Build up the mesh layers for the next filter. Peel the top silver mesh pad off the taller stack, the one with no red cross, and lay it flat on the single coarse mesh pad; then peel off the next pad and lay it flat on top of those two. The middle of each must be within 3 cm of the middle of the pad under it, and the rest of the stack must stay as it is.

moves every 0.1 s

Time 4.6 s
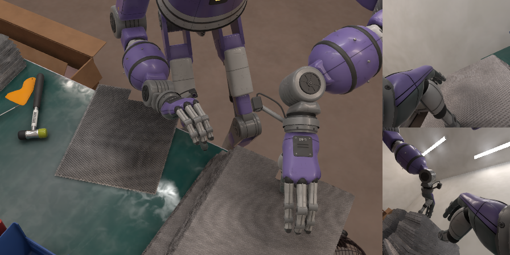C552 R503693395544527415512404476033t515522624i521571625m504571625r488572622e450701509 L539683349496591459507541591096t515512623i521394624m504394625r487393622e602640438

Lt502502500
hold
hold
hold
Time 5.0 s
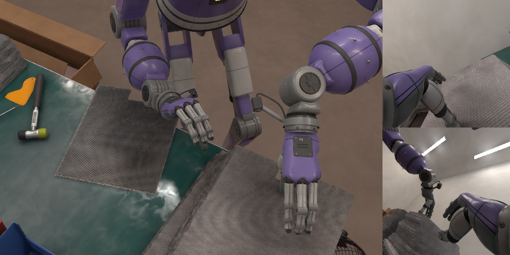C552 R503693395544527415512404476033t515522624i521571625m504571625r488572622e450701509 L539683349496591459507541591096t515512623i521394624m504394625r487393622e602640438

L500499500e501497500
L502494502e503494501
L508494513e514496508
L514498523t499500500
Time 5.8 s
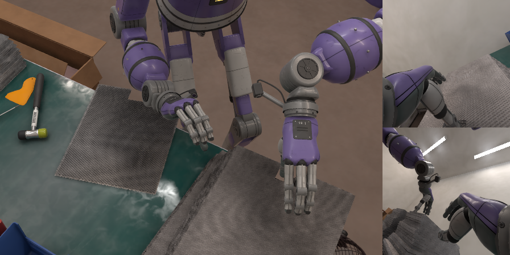C552 R503693395544527415512404476033t515522624i521571625m504571625r488572622e450701509 L539683359496591458507542590096t515512623i521394624m504394625r487393622e608641441

R500500500 L469500517
L469500517e483501490
L469500517e481499489
L472500515
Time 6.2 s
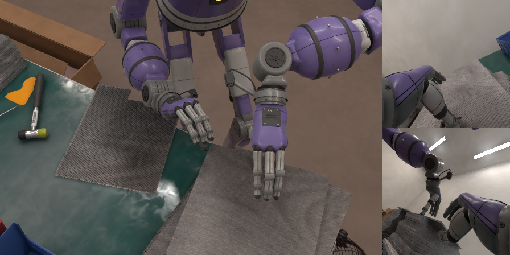C552 R503693395544527415512404476033t515522624i521571625m504571625r488572622e450701509 L526683367497591458507542590096t515512623i521394624m504394625r487393622e601641437

L482501510
hold
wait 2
L500500500
hold
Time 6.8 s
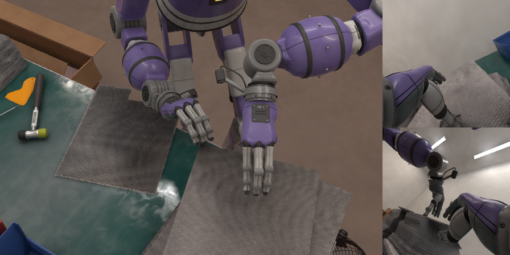C552 R503693395544527415512404476033t515522624i521571625m504571625r488572622e450701509 L523683368497591458507542590096t515512623i521394624m504394625r487393622e598642436

hold
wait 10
R502499494 L508483494
R504498488 L517466489
R504498485 L523457484e516471506
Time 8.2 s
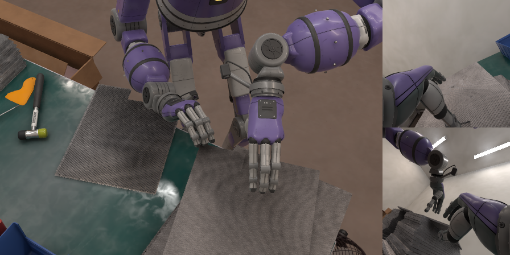C552 R503692393544527415512404476033t515522624i521571625m504571625r488572622e451702507 L526676366497591458507542590096t515512623i521394624m504394625r487393622e601638437

R504498486 L524458483e515471507
R504497486 L525456482e512473507
R504498486 L524460483e510477507
R502499492 L515475490
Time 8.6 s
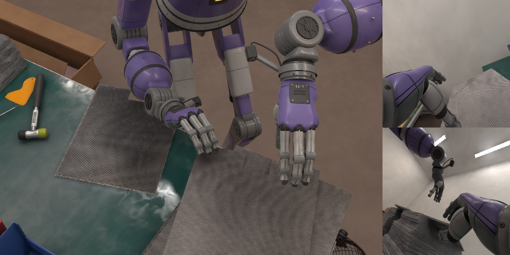C552 R505692387544527415512404476033t515522624i521571625m504571625r488572622e451705500 L535660360496591458507542590096t515512623i521394624m504394625r487393622e606627439

L506490496
R500500500
hold
hold
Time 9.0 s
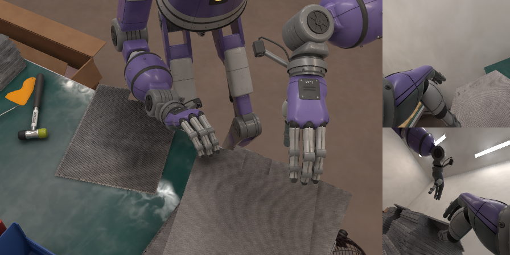C552 R505691386544527415512404476033t515522624i521571625m504571625r488572622e452705499 L538656358496591458507542590096t515512623i521394624m504394625r487393622e607626440

Rt501507500i500493500m500493500r500493500
Rt502518500i501488498m500487496r499490499
Rt502518499i500485496m500486495r499489499
Rt501514499i500485495m500487494r500489498
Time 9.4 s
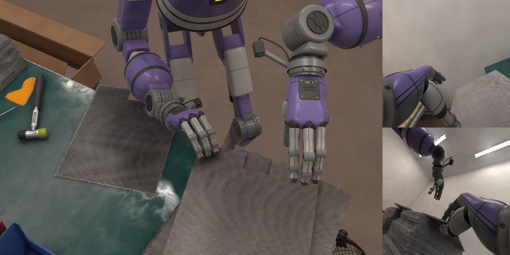C552 R505691386544527415512404476004t517538624i521557623m504557621r487561621e452705499 L538656358497591458507542590096t515512623i521394624m504394625r487393622e607626440

Rt501513497i499486494m501489495r501490498
Rt501515496i499486493m501489496r501491498
Rt501520493i499486493m501490496
Rt501524491i499487493m500489495
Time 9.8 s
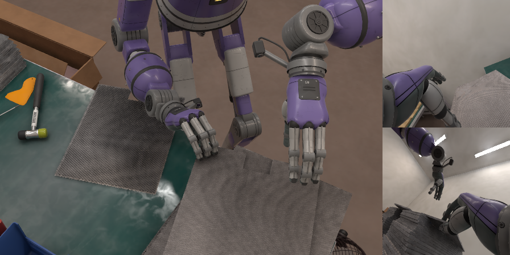C552 R505691386544527414512404476000t517537625i524551620m505552620r488552619e452705499 L538656358497591458507542590096t515512623i521394624m504394625r487393622e607626440

Rt500526489i497487492m500488492r501497499
Rt499529488m501488491r501496498
Rt499532487m502488491
hold
